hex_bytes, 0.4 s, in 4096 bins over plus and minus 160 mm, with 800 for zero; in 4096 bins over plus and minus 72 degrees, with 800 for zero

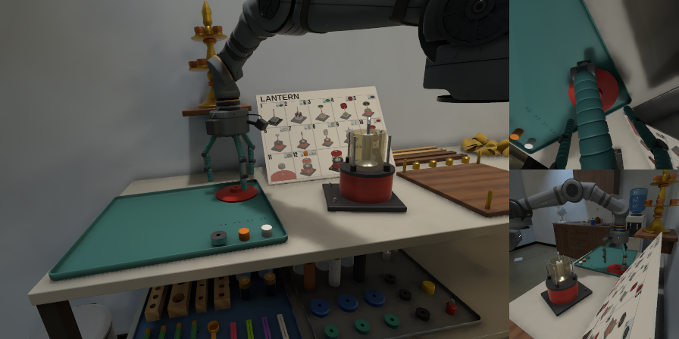R -71 245 674, 0 100 0, -37 0 93, 128. Base. Camera 286, -2 30 95, 100 7 0

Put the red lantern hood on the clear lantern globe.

7FE7FD90E800800800000800800800
